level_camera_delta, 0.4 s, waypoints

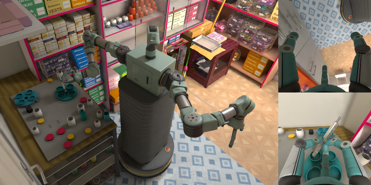R -539 1102 1232, -95 14 -27, -20 36 91, 8, tips 0 -16 145, 6 8 142, -6 8 142. L 533 1026 728, 0 100 0, -76 0 66, 142, tips 0 82 147, 71 -41 147, -71 -41 147. Base. Camera 1270, 2 70 71, 100 -3 0

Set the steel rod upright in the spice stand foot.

R502524524529523513492t500513493i492491493m510490492 L500500500500500500500 B500500500
